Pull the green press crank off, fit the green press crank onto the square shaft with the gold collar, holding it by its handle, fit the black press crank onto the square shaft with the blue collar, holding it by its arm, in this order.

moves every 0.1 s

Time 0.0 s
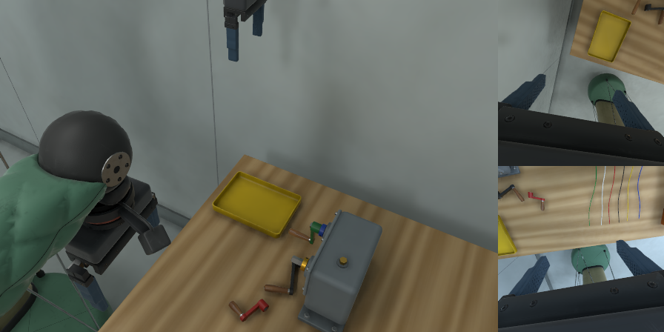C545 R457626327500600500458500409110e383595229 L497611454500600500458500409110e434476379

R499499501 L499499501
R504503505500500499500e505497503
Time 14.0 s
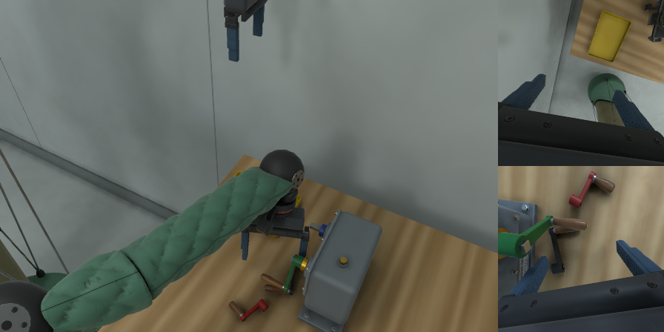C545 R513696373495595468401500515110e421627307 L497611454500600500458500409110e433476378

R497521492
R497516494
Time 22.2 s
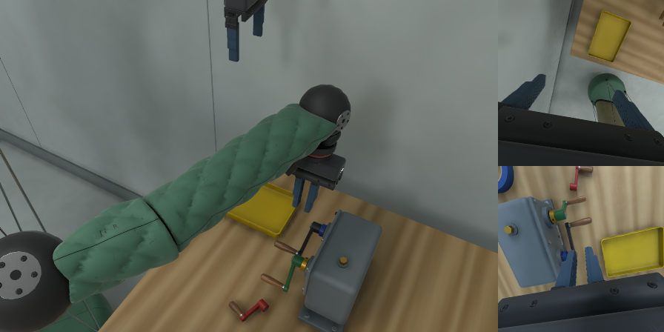C545 R526660383492598485413500549016e430608313 L497611454500600500458500409110e433476378

hold
hold
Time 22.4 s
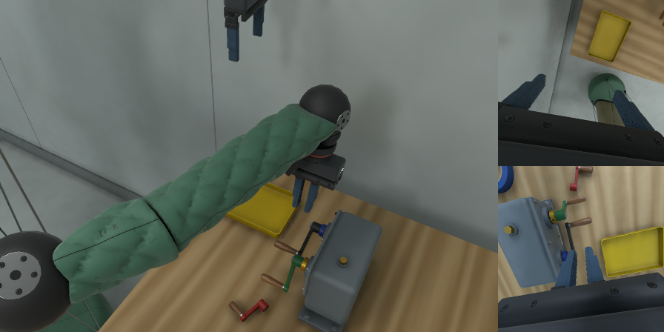C545 R526660383492598485413500549016e430608313 L497611454500600500458500409110e433476378

hold
hold
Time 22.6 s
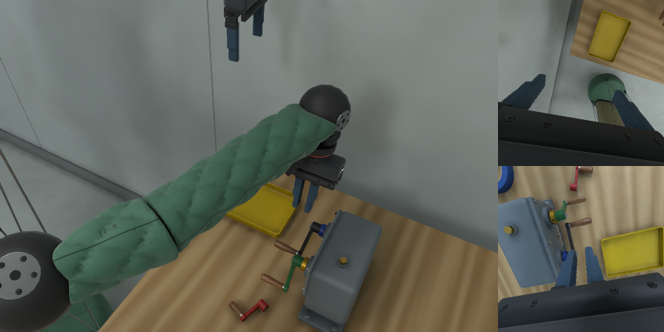C545 R526660383492598485413500549016e430608313 L497611454500600500458500409110e433476378

done
